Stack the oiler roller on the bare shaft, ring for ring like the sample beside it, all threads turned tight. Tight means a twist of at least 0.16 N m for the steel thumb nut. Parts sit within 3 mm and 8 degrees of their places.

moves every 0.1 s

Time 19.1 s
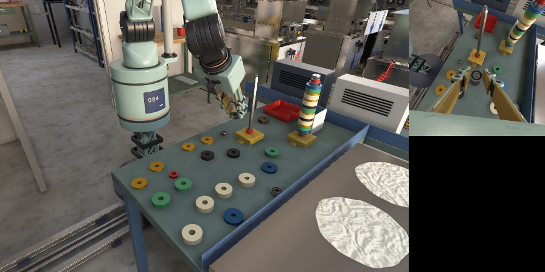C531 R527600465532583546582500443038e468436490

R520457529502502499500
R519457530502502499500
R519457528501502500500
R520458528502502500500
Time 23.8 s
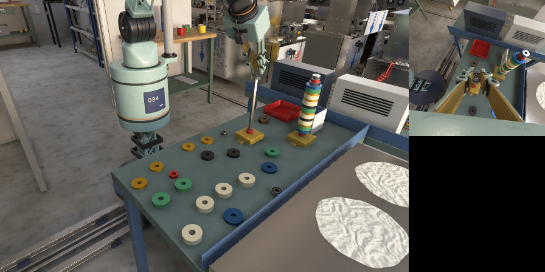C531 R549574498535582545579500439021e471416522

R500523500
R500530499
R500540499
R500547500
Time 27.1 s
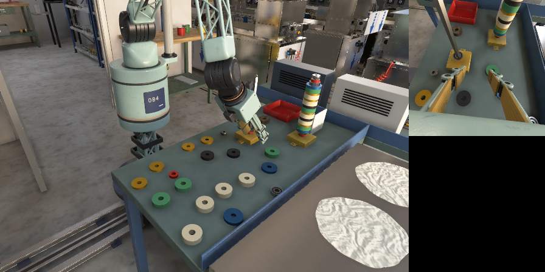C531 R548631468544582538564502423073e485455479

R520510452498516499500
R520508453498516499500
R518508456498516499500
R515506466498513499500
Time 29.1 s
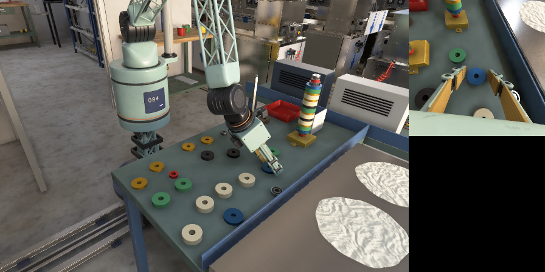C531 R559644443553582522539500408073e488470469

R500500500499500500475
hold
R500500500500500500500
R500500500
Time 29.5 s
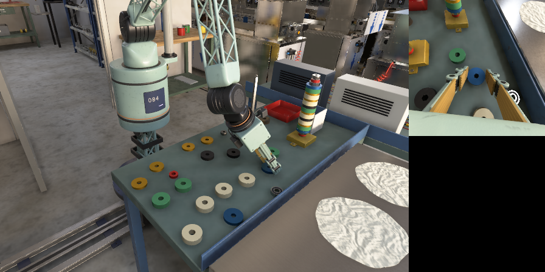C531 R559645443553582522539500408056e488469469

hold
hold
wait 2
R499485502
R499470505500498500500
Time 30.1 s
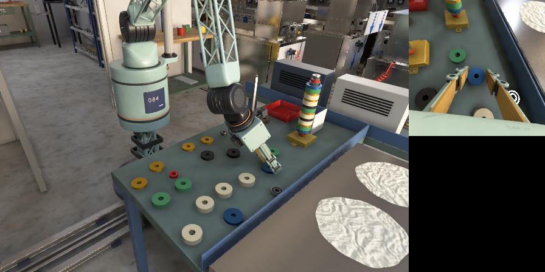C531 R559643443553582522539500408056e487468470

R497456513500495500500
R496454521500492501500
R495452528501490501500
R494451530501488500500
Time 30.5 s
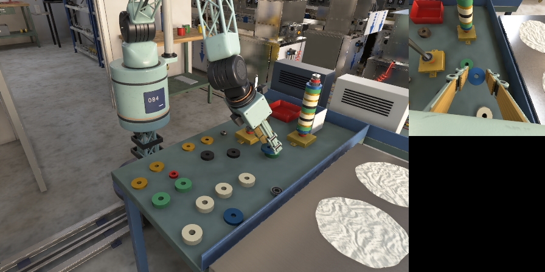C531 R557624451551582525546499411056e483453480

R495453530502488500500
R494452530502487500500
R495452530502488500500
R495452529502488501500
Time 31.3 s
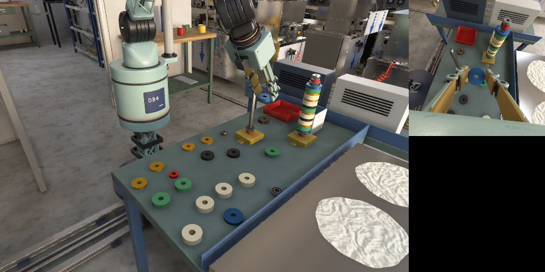C531 R552586475541582539571499429056e475427506

R495456531502488500500
R494462531502489500500
R494475531502492500500
R494489531502495500500
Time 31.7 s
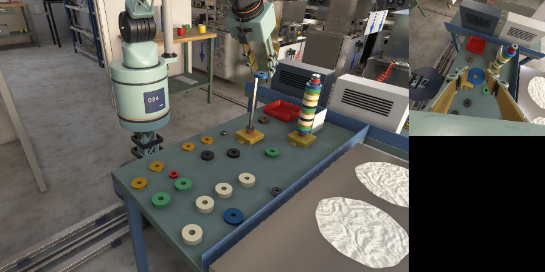C531 R550570487535583544580499440056e471418518

R495501529
R495505524
R497505514
R499502506
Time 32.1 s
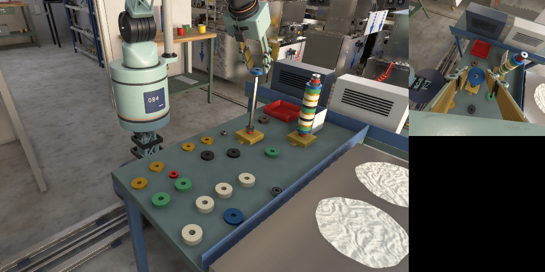C531 R548571497535582546581499441056e470416522

hold
R500500500
hold
hold
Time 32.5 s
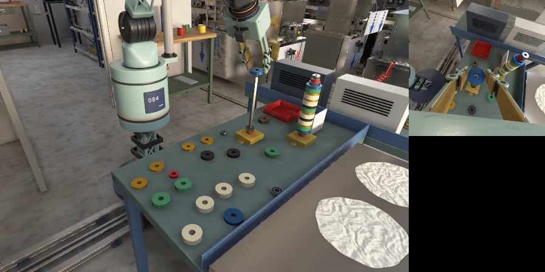C531 R548571497534582547581500441056e470416522

hold
R500506500
R500513501
R501517501
R500517501
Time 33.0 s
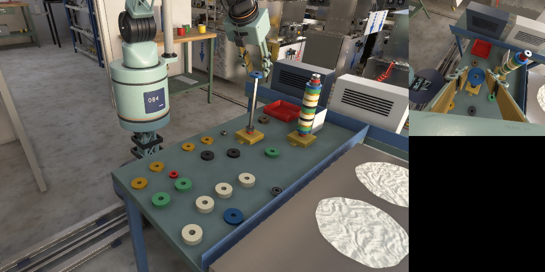C531 R548576497534582547581500441056e472418519

R500521500
R500529500
R500540500
R500547500
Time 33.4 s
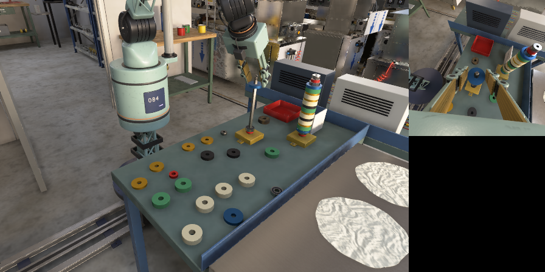C531 R548587497534581547581500442056e477423513

R500552500
R500553500
R500552500
R500552500
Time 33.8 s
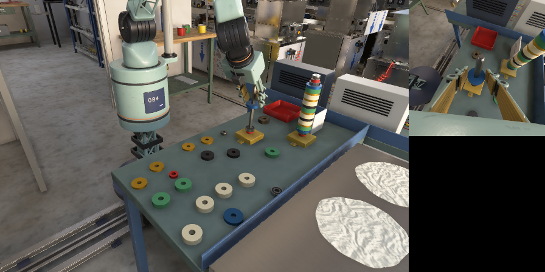C531 R548609497534581548581500442056e486436501

R500550500
R500547500
R500537500
R499526500
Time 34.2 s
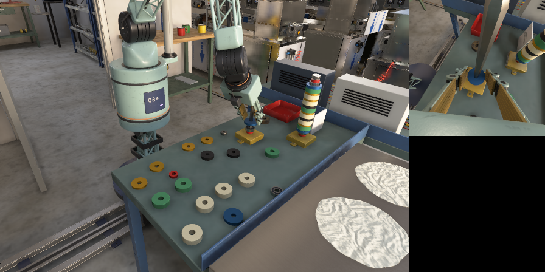C531 R548628497534581547581500441056e494449491

R499513500
R500506500499501501515
hold
hold
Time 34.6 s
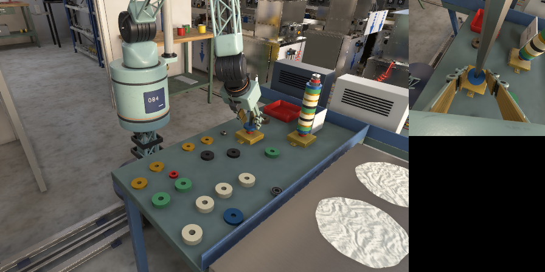C531 R548632497534582546580500441059e495451490

hold
hold
hold
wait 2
R492496489
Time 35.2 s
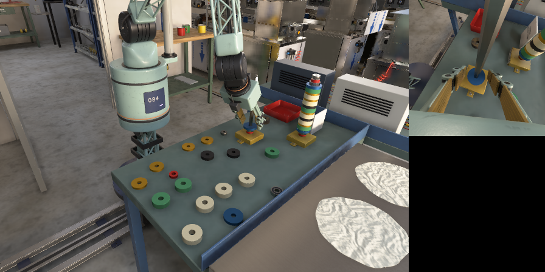C531 R548632497534582546580500441071e495451490

R485492476
R491491462
R507495456500501500500
R525501458
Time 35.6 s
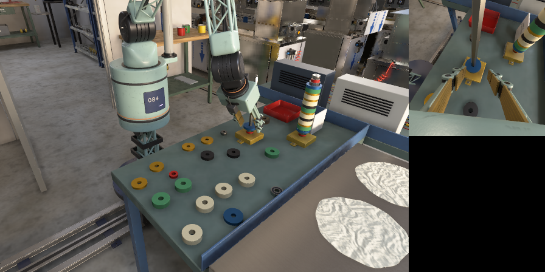C531 R546629484534582546580500440071e489452485

R536505462500502500500
R541511466
R539515469499502499500
R530516476
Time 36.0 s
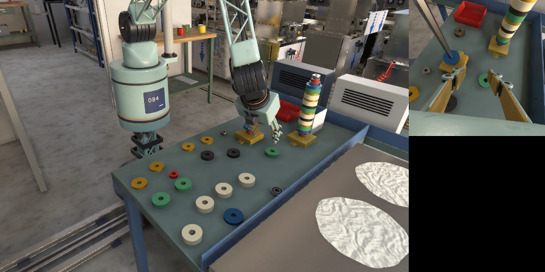C531 R560632470534582547580502440071e496462481

R521514483
R512508491
R506504497
hold
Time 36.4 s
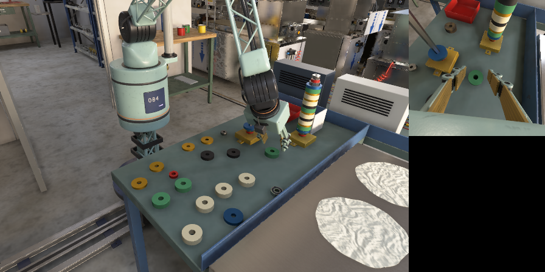C531 R566636465534582546579501439071e499468478

hold
hold
R500510500
R500519501
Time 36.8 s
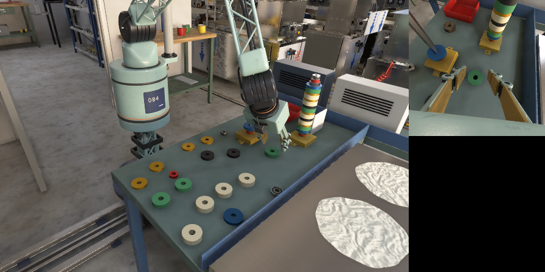C531 R566637465535582545579500438071e499468478

R501523501
R500517501
R500510500
R500504500
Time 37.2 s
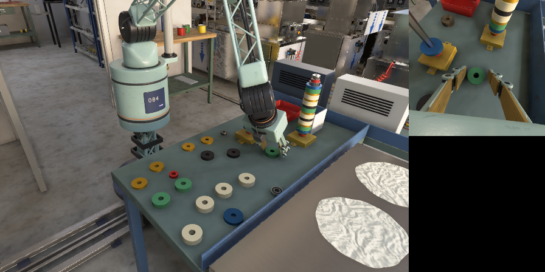C531 R566644465535582546579500439071e501474475

hold
R500500500499501500475
hold
R500500500500500500500
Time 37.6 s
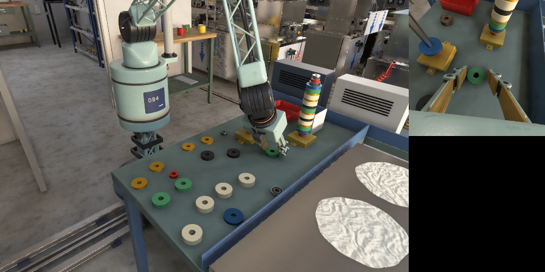C531 R567644465536582545578500438060e501473476

hold
hold
hold
hold
R500500500500500500490
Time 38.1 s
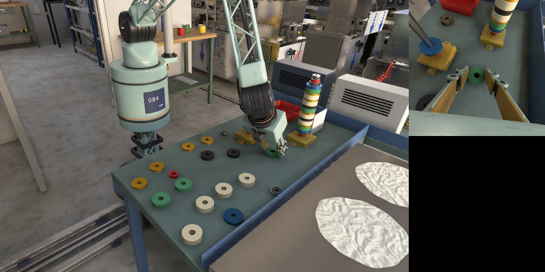C531 R567644465536582545579500438053e501473476

hold
hold
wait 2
R499484501
R498467503
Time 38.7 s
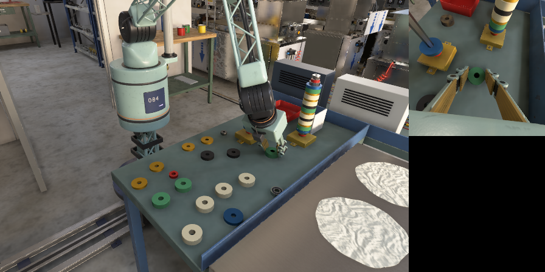C531 R567643466536582545579500438053e501472476

R492451507
R489447511
R485444514
R485444514
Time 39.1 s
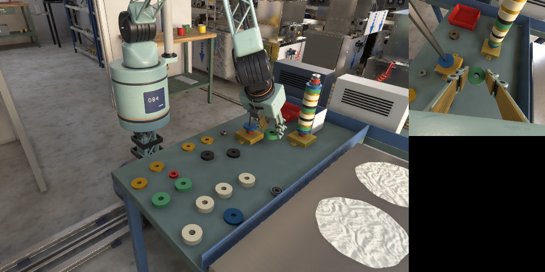C531 R562622469537582543578498437053e493454486

R485445514
R484445514
R484444514
R484444514
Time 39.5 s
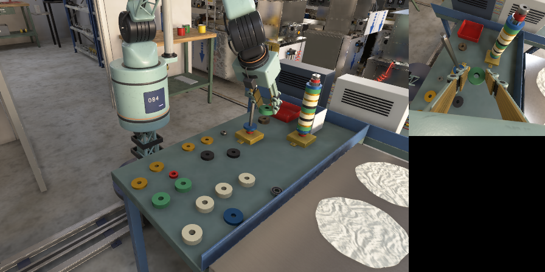C531 R556599475537582543578498437053e483436498

R485445514
R485446515
R486449517
R487455520
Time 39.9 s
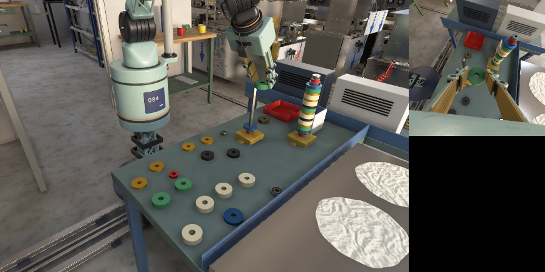C531 R550577481536582543578498437053e472422512

R492472526
R496489531
R501502530
R501505525
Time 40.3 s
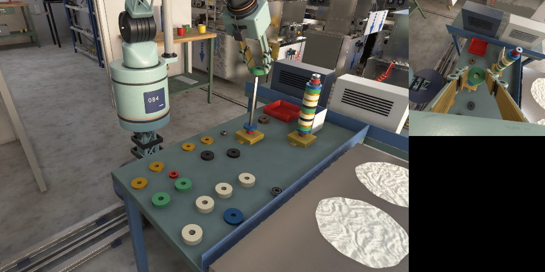C531 R548570493536582544578499438053e469416521

R501505515
R500502507
hold
hold
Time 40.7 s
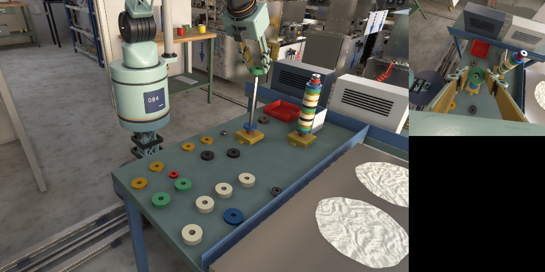C531 R548571497536582545579500438053e469415523

hold
R501507501
R501514502
R501519501
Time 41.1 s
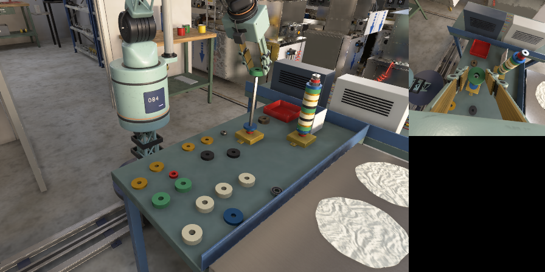C531 R548574498536582545579500438053e471416521

R500520500
R500528500
R500539500
R500550500
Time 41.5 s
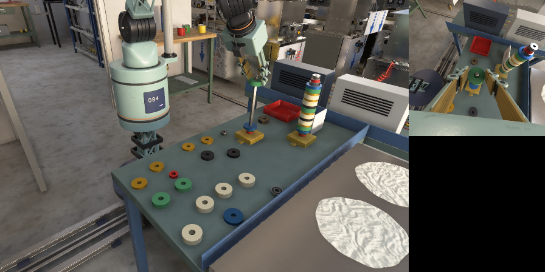C531 R548585498536582545579500438053e475422515

R500556500
R500558500
R500558500
R500557500498501501500
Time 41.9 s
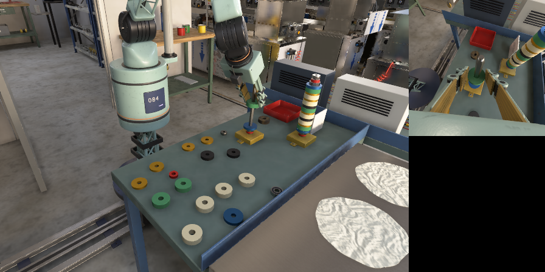C531 R548609498536581547579501439053e485436501

R500554500
R499543500
R499531500
R499516500
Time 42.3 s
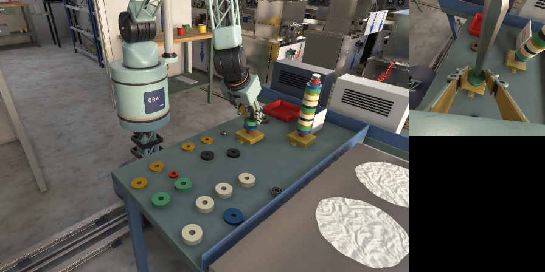C531 R548627498536581546579500438053e493448492

R500507500499500501516
hold
hold
hold
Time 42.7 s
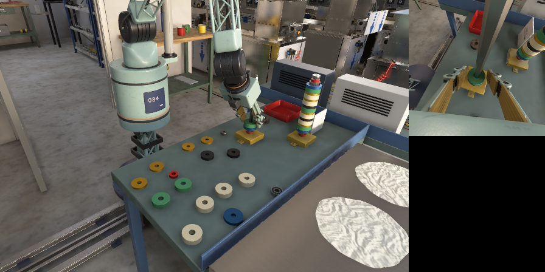C531 R548629498535582545579500438069e494449491

hold
hold
R490495487
R479490476
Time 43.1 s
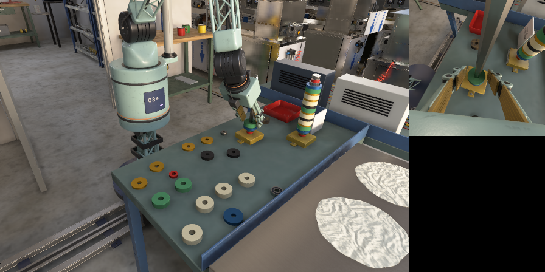C531 R547629496535582545579500438069e493448491

R465483472500499499500
R457480480500497500500
R451484490500490500500
R449492498500484501500
